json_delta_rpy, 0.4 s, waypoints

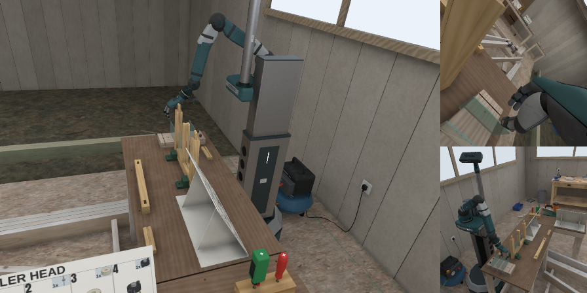R 158 509 177, 15 1 -99, 1 100 1, 27, tips 15 26 125, 21 67 126, 4 68 126. Base. Camera -1477 884 929, 80 -34 -49, -35 -93 9

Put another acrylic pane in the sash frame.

{"arm": {"position": {"x": -0.5, "y": 1.1, "z": -31.6}, "rotation": {"roll": -0.7, "pitch": 0.1, "yaw": 0.5}, "thumb": {"thumb_x": 0.0, "thumb_y": -0.2, "thumb_z": 0.0}, "index": {"index_x": 0.0, "index_y": 0.5, "index_z": 0.0}}, "base": {"forward": 0.1, "left": 0.0, "turn_left": 0.0}}
